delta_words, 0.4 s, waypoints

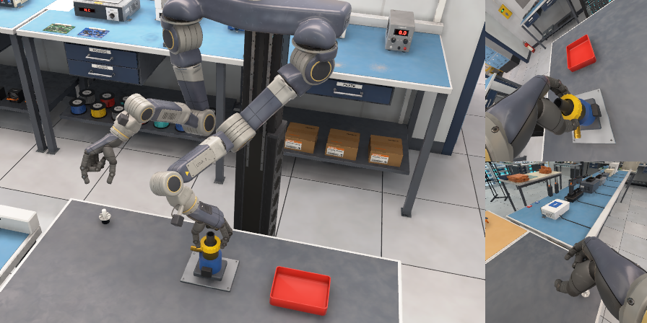R -381 924 1140, 1 82 -57, -100 0 -2, 31, tips 15 15 124, 15 78 126, 6 44 74, -10 40 66, -22 39 60. L -51 1044 1017, 0 100 -1, -100 0 -9, 50, tips 17 -13 124, 24 -78 125, 7 -79 125, -10 -43 56, -22 -42 51. Base. Camera 1167, 2 60 80, 100 -4 0

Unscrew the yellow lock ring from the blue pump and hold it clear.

R away 1 open 1t500499500i500500500m500500500r500500500l500499500 L left 1 away 2 ccw 1 open 9t501504500i500494500m500495500r501501501l500500500 B500500500
